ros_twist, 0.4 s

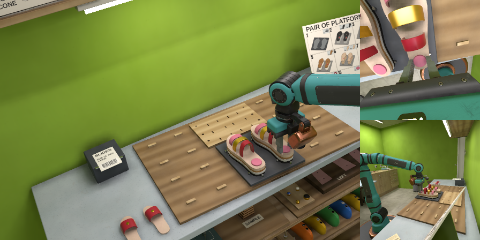R 525 12 894, 0 0 -100, -35 -94 0, 32. Camera 15 870 1746, 62 -53 -58, -71 -69 -13

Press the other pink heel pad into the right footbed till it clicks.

twist: {linear: {x: -0.001, y: -0.001, z: 0.014}, angular: {x: 0.00, y: 0.00, z: 0.00}}
gripper: {position: 0.047}
